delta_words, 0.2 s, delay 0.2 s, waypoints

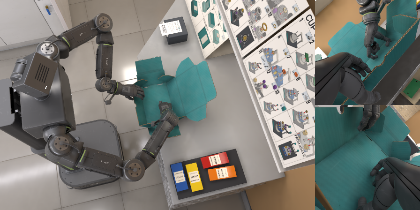R 12 1533 527, 2 100 -1, -19 1 98, 32, tips 12 9 91, 13 70 91, 5 37 62, -8 33 56, -18 33 50. L -122 1497 595, 35 94 -2, -94 35 4, 43, tips 13 -11 105, 18 -67 105, 4 -67 105, -11 -68 102, -23 -70 92. Base. Camera 1534, -1 94 35, 100 1 0

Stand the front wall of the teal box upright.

R down 15 near 3 tipnear 2 open 3t500499500i499504505m500500500r500500500l500500500 L right 2 down 2 away 3 tipaway 0 close 2t500498500i500502500m500501500r500502500l500500500 B500500500
